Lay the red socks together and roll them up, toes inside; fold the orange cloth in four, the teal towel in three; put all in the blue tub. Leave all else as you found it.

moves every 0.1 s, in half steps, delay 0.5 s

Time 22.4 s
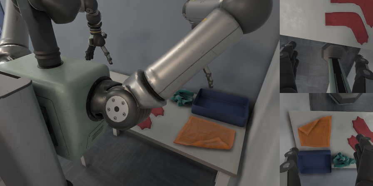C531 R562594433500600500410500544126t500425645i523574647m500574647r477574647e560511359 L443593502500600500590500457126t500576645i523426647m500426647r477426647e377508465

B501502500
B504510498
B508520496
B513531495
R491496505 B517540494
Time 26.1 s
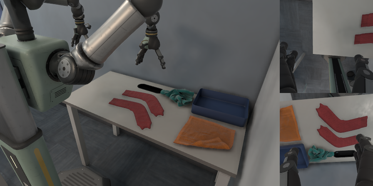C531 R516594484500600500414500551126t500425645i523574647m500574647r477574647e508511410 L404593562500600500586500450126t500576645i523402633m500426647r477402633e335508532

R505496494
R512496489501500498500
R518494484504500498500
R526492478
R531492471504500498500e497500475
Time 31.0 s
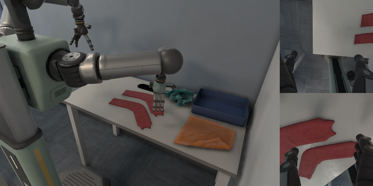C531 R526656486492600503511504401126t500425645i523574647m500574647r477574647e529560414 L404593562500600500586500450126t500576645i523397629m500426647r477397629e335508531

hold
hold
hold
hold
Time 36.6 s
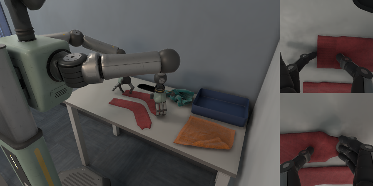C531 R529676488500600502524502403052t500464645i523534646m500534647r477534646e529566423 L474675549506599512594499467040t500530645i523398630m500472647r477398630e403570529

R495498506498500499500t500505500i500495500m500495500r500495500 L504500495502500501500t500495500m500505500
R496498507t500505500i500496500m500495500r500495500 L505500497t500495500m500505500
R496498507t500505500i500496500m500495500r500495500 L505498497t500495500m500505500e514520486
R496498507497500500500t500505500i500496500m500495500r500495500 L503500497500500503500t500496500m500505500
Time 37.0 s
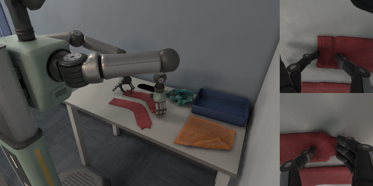C531 R529676489500600501524501403042t500469645i523528646m500528647r477528646e528565424 L475675549505599513594499467030t500525645i523398629m500478647r477398629e405570528

R495498509t500505500i500496500m500495500r500495500 L500500497t500496500m500505500
R495500506t500505500i500496500m500495500r500495500 L500500497t500496500m500505500
R496498505t500505500i500496500m500495500r500495500 L500500497t500496500m500505500
R496498505498500499500t500505500i500496500m500495500r500495500 L500500497t500496501m500505500
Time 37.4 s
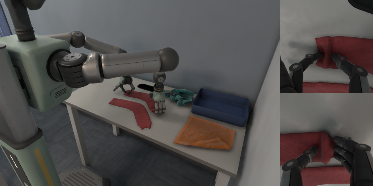C531 R528676491501600500524500403032t500473645i523524646m500523647r477523646e528565426 L477675548505599514594500467020t500520645i523398629m500483647r477398629e407572526

R496500505t500505500i500496500m500495500r500495500 Lt500496501m500506500
R496500505t500505500i500496500m500495500r500495500 L498500499t500496500m500506499
R497500503t500505500i500496500m500495500r500495500 Lt500495500m500506500
R499500502t500505500i500496500m500495500r500495500 Lt500494500m500506500
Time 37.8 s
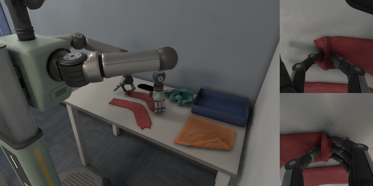C531 R528676492501600499524499403021t500479645i523519646m500518647r477518646e527565429 L478675548504599514594501467010t500516645i523398629m500488647r477398629e408573524

R497500500t500505500i500496500m500495500r500495500 Lt500499500m500507499
R496500502t500505500i500496500m500495500r500495500 Lt500494498i500501500m500509496r500501500
Rt500505500i500496500m500494500r500495500 Lt500487494i500503503m500519490r500503503
Rt500505500i500495500m500494499r500495500 Lt500482491i500506505m500526484r500506505
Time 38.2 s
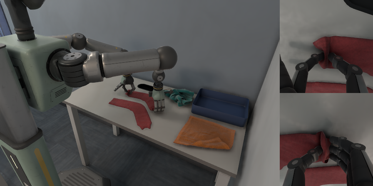C531 R528676494501600498524498403010t500484645i523515646m500512647r477512647e527565431 L479674548504599514594501467002t500512645i523398629m500493647r477398629e409573523

Rt500503500i500495500m500493499r500495500 Lt500481491i500506505m500528484r500506505
Rt500501499i500495500m500497498r500495499 Li500507506r500507506
Ri500495500m500497498 Li500506504r500506504
Rt500501499i500495500 Li500504502r500504502
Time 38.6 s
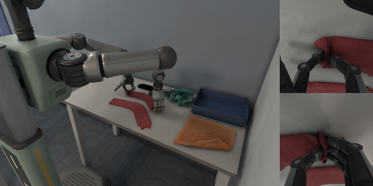C531 R528676494501600498524498403002t500488645i523511646m500508647r477507647e527565431 L479674548504599514594501467000t500512646i523399630m500494648r477399630e409573523

R498500499t500502499i500500499r500499500 Li500503502r500503502
Rt500508497i500498499m500493498r500497499 Li500506504r500506504
Rt500514494i500496497m500490496r500494497 Li500507504r500507504
Rt500517492i500493497m500489495r500492496 Li500504502r500504502
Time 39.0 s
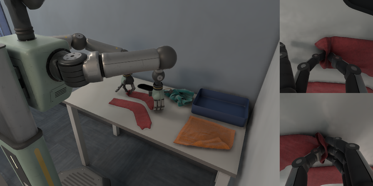C531 R528675494501600499524498403001t500488646i523505647m500507648r477502647e527565431 L479674548504599514594501467000t500511646i523407637m500494648r477407637e409573523

Rr500494497 Li500502501r500502501
Rm500488495 Li500502501r500502501
Ri500498499 Li500503502r500503502
R498488499 L496490499499498502500i500503501r500503501
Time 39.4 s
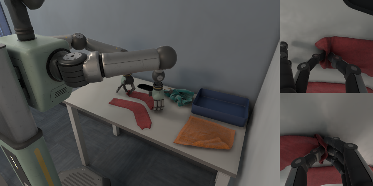C531 R528676494501600498524498403000t500489645i523502646m500507648r477499646e527565431 L479674548504599514594501467000t500511646i523414642m500494648r477414642e409573523

R497464500 L496468499495498503500
R496434502 L498436499490500502500
R496408502502500501500 L498408499486502504500i500502501r500502501
R496404502503500500500e497454487 L498404499485500503500i500503501r500503501
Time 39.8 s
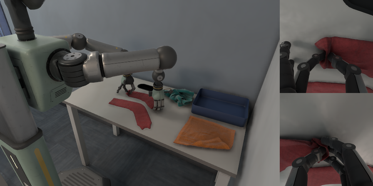C531 R528676494501600498524498403000t500491645i523498644m500509648r477495644e527565431 L479674548503599514594501467000t500511646i523418644m500494648r477418644e409573523

R496422502503500500500m500486495 L500422497487500503500
R497450500 L497450500490500502500
R499478502 L498478499
R497494500t500514493 Lm500527484
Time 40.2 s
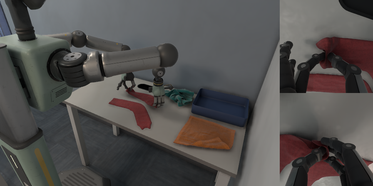C531 R528663495501600499524499403000t500492644i523497644m500509648r477494643e527560428 L479662548501600507594501467000t500511646i523420644m500494648r477420644e410567522

L494500498
hold
hold
L494498498
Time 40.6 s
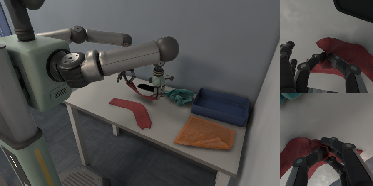C531 R528652495501600500524500403000t500492644i523497643m500510648r477494643e527554425 L480651547500600500594500467000t500511646i523423645m500494648r477423645e412562519

hold
L491498498
L488498498
hold
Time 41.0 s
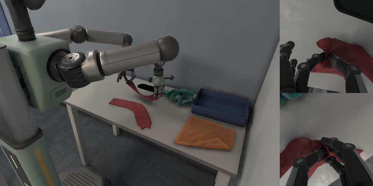C531 R527652495501600500524500403000t500493644i523497643m500510649r477494643e527554425 L480651547500600500594500467000t500511646i523423645m500494648r477423645e412562519

hold
L495498496
hold
hold
R497498495 L494498495
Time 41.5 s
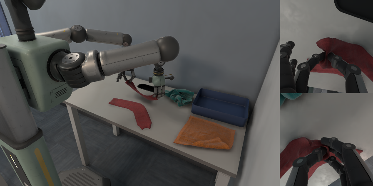C531 R527652495501600500524500403000t500493644i523497643m500510649r477494643e527554425 L479651548500600500594500467000t500511646i523423645m500494648r477423645e411562521

R491502477 L486502476
R486506455 L480508452
R476514431 L469512431
R465522417 L461520419
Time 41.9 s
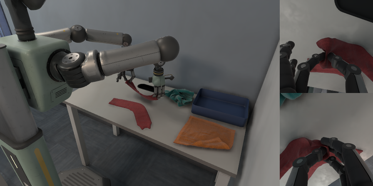C531 R527652495501600500524500403000t500493644i523497643m500510649r477494643e527554425 L479651547500600500594500467000t500511646i523423645m500494648r477423645e411562521

R454534424 L450532425e464504538
R447542441e502520463 L444542439e468518536
R447544457502500501500 L446542456498500499500e469524532
R454542465504500501500 L454542465
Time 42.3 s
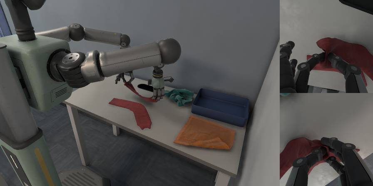C531 R524654484501600500524500403000t500493644i523497643m500510649r477494643e528556417 L475653536500600500594500467000t500511646i523423645m500494648r477423645e405560527

R459542464509500502500 L457542467500500497500
R464540465510500503500 L461538468498500496500
R466536469510500503500 L464536471
R471528476510500500500e496528463 L469530477500500497500
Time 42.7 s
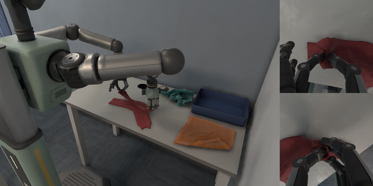C531 R513663471500600501524501403000t500493644i523497643m500510649r477494643e529560406 L464662524501600500594499467000t500511646i523423645m500494648r477423645e397562535

R483516483t500506496i500506501m500492496r500507502e497520472 L479518488t500489494i500493497m500517490r500493497
R495504491t500492500i500518503m500505498r500520504e499510486 L487504497t500503498i500483491m500498497r500483491
R499498494t500482501i500520503m500514498r500525503 L493498502t500512499i500477486m500485499r500477486
R499498494t500480501i500522502m500516498r500519501 L493498502t500514500i500482487m500482500r500482487
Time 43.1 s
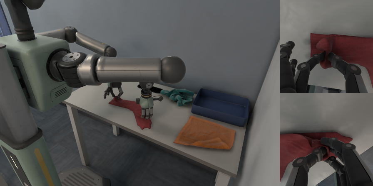C531 R507671465498600507524508403000t500493644i523497643m500510649r477494643e529566397 L458670518502600499594497467000t500511646i523423645m500494648r477423645e392568539

R499498494t500485501m500512500r500516501 L493496502t500513501i500490492m500484501r500490492
R498498493m500505500r500510500 L492498501t500506500m500493500
R498498493t500497500 L492498501t500502500i500498498r500498498
R499498494r500503500 L492498501
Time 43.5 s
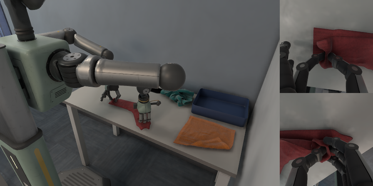C531 R505673463498599510524510403009t500487644i523510646m500514647r477509646e528569393 L455672516503600499594497467005t500514644i523408638m500491646r477408638e390570541

R499498494 L493498502
R499496494 L493498502
R498496493 L493496502
R498492493 L490492502
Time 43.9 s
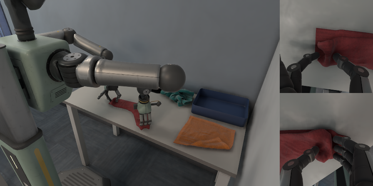C531 R505673462498599510523510403034t500473645i523524646m500525646r477524646e528569391 L453672517503600499594497467030t500525645i523398630m500477647r477398630e389569541

R500482487 L485482503
R502468478498500499500 L478468508
R504452467493500499500 L468452510500500503500
R503440461487500497500 L461442512e477448509
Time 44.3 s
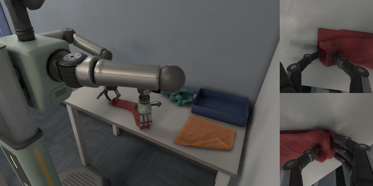C531 R506673460498599510524510403034t500473645i523525646m500525646r477525647e528569390 L452672517503600499594497467030t500525645i523398629m500477646r477398629e388569542

R505444465487500497500 L463446514502500504500e481436505
R503458474488500498500 L471458510502500504500e485454503
R501476483 L483476504e490480502
L493492502
